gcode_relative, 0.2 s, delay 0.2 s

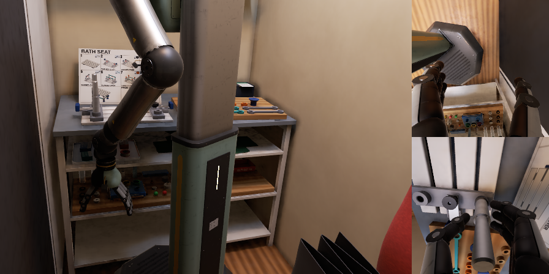R 501 -306 915, -1 -1 -100, 93 -37 0, 41, tips 0 -29 145, 23 26 146, 0 30 147, -23 26 146. L 75 251 671, 0 2 -100, 66 75 2, 126, tips 0 76 145, 23 -74 147, 0 -74 147, -23 -74 147. Base. Camera -772 791 1301, 60 -72 -35, -75 -65 6

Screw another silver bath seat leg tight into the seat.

T1 G91 G1 X0.2 Y-1.1 Z-0.1 A0.0 B0.0 C22.4 S40.1
T1 M100 (ring) 0.0 1.3 0.5
